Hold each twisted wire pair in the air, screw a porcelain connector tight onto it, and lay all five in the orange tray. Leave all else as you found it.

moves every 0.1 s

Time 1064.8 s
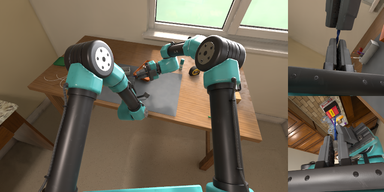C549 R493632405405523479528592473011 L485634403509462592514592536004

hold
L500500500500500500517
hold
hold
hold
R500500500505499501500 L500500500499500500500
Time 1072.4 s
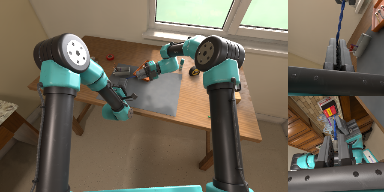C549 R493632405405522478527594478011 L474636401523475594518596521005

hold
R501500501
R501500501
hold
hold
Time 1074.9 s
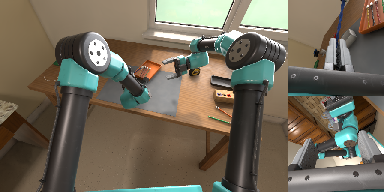C549 R532623405405523478528592472079 L484640417496506600537593496004

L513505518484494491500
L512506518484494491500
L512506517485494491500
L512505516485494491500
L513505517485495490500
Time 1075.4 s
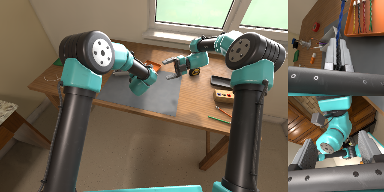C549 R531623405405523478528592472079 L491644427488535593555580477004

L513506517486495490500
L512507517486495490500
L513507516486495490500
L513506517487495489500
L514506516487496489500
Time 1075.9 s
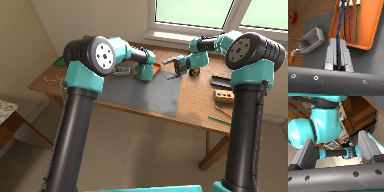C549 R531623405405523478528592472079 L499647436488560579572560465004

L513507516488496489500
L513507517488496489500
L512509516487496489500
L512509516487496489500
L512511515488496489500
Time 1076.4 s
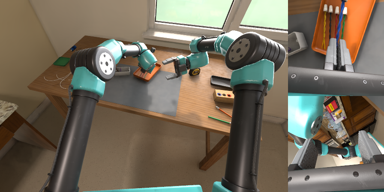C549 R531623405405523478528592472079 L506651445497579561585534460004

L512513514487495489500
L511514512487496489500
L509516508487496488500
L506514504488497489500
L503509501492498493500
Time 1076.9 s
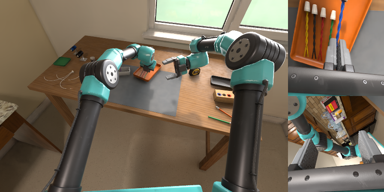C549 R531623405405523478528592472079 L512658450511590542592507462004

hold
hold
hold
L500511500
L500520500
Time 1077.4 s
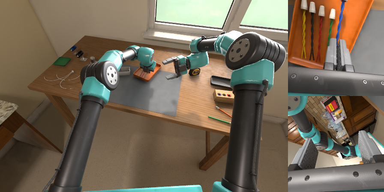C549 R532623405405523478528592472079 L512662450512591541592505462004

L500518500
L500510500
L500506500
L500503500500500500511
L502501499
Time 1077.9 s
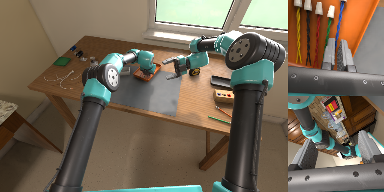C549 R531623405405523478528592472079 L512666450512590541592505462014

L503501498
L503500499
hold
hold
hold
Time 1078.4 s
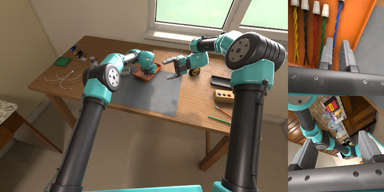C549 R531623405405523478528592472079 L513666450512590541592505462015

hold
L499488497
L498475493499500500540
L497471487498502501540
L496476481497504503540
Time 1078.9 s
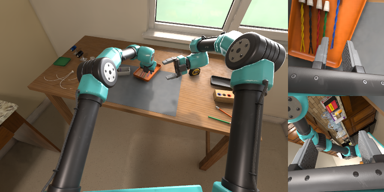C549 R532623405405523478528592472079 L512657445511591539591506460034

L492475471497504503540
L489476463496504503540
L487478458496504503533
L487481456496504503500
L485482455496504503500
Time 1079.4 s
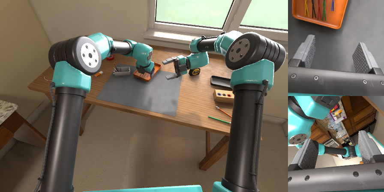C549 R532623405405523478528592472079 L505644423509594533588508453079

L486484457495505504500
L488487462495505504500
L490491470496504503500
L494495483
hold
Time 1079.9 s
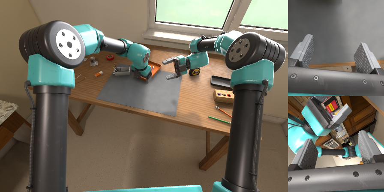C549 R531623405405523478528592472079 L500639408506596527584510447080

hold
hold
hold
hold
hold
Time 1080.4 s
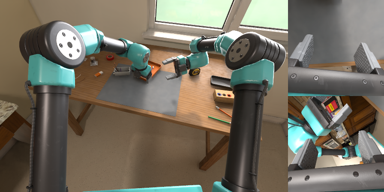C549 R531623405405523478528592472079 L500639408506596527584509447080

hold
hold
hold
hold
hold
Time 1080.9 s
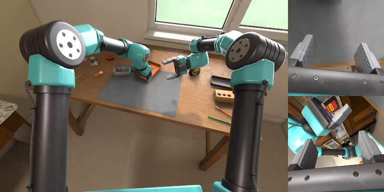C549 R531623405405523478528592472079 L500639408506596527584509447080

done
